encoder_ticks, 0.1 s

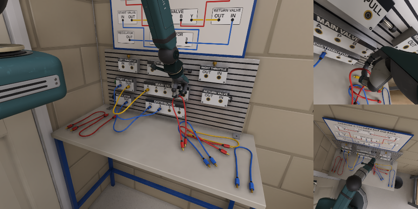R joints 16 54 100 -11 3, 636 -145 185, -1 4 -100, 95 -31 -2, 0, tips 18 36 106, 21 52 108, 7 45 63. Torso joints 787. Camera -61 -391 466, 82 42 -39, 47 -88 2
2228,2665,3190,1928,2083,0,18,36,106,21,52,108,7,45,63,787

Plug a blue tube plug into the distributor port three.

2206,2579,3252,1957,2081,0,19,47,100,22,42,102,7,45,63,787
